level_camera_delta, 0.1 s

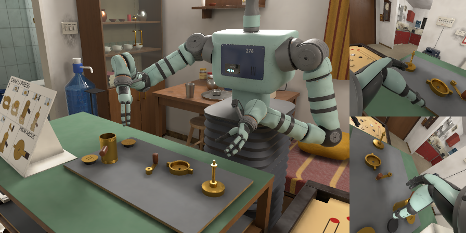R -170 336 962, 1 100 0, 5 0 -100, 72, tips 13 -3 104, 20 82 105, 5 81 105. L 155 408 879, -84 52 -15, -18 0 98, 81, tips 13 10 103, 20 -89 104, 5 -89 105. Base. Camera 494, 0 32 95, 100 1 0

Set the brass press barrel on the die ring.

R470495486500512500501t500500500i500500500m500500500 L500500500t500500500 B500500500
